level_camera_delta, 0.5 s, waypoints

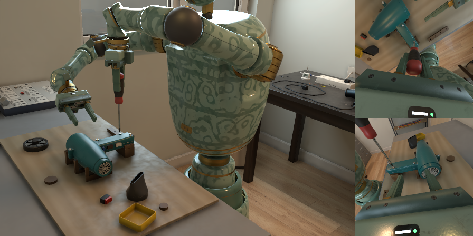R -295 466 1114, 56 42 -71, -78 -1 -62, 56. L -172 336 1090, 0 100 0, 17 0 99, 29. Base. Camera 586, 1 37 93, 100 -4 0

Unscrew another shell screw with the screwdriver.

R500500500 L500500500500628500472
